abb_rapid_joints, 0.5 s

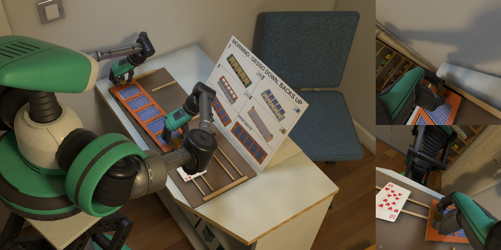R joints 70 11 -82 51 104 -91 -113, 457 -24 824, -1 -1 -100, -87 50 0, 20, tips 15 29 125, 23 63 126, 6 64 125, -10 43 56, -22 42 51. L joints 66 24 -66 42 43 -108 145, 543 344 825, 2 0 -100, 65 -76 1, 22, tips 15 -27 124, 24 -64 125, 6 -64 125, -11 -43 56, -22 -42 51. Torso joints 299. Base. Camera -325 -750 2099, 51 44 -74, 66 -75 1
T_ROB_R: MoveAbsJ [69.5,10.9,-82.4,51.1,103.8,-91.3,-112.5], vmax, fine, tool0;
T_ROB_R: g_MoveTo 20.1;
T_ROB_R: Set_thumb [14.6,28.8,124.6];
T_ROB_R: Set_index [23.0,63.5,125.7];
T_ROB_R: Set_middle [6.2,64.3,125.3];
T_ROB_R: Set_ring [-9.9,43.4,55.9];
T_ROB_R: Set_little [-22.0,41.7,50.6];
T_ROB_L: MoveAbsJ [66.0,23.6,-66.4,41.6,43.4,-108.4,145.0], vmax, fine, tool0;
T_ROB_L: g_MoveTo 22.0;
T_ROB_L: Set_thumb [14.5,-27.2,124.2];
T_ROB_L: Set_index [23.7,-64.4,125.0];
T_ROB_L: Set_middle [6.4,-64.0,125.0];
T_ROB_L: Set_ring [-10.5,-42.9,56.0];
T_ROB_L: Set_little [-22.1,-42.1,50.5];
Set_torso [298.7];
Set_base [0.0,0.0,0.0];

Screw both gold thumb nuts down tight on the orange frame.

T_ROB_R: MoveAbsJ [69.4,11.0,-82.4,50.9,103.8,-91.3,-112.7], vmax, fine, tool0;
T_ROB_R: g_MoveTo 4.8;
T_ROB_R: Set_thumb [17.3,40.8,121.5];
T_ROB_R: Set_index [21.6,55.4,123.4];
T_ROB_R: Set_middle [6.2,57.3,122.7];
T_ROB_R: Set_ring [-10.0,43.6,55.9];
T_ROB_R: Set_little [-21.7,41.7,50.5];
T_ROB_L: MoveAbsJ [62.5,41.9,-75.6,76.0,36.8,-95.2,119.8], vmax, fine, tool0;
T_ROB_L: g_MoveTo 30.2;
T_ROB_L: Set_thumb [14.7,-22.6,124.2];
T_ROB_L: Set_index [23.5,-68.9,125.1];
T_ROB_L: Set_middle [6.4,-68.4,125.1];
T_ROB_L: Set_ring [-10.7,-43.2,56.0];
T_ROB_L: Set_little [-21.7,-42.2,50.4];
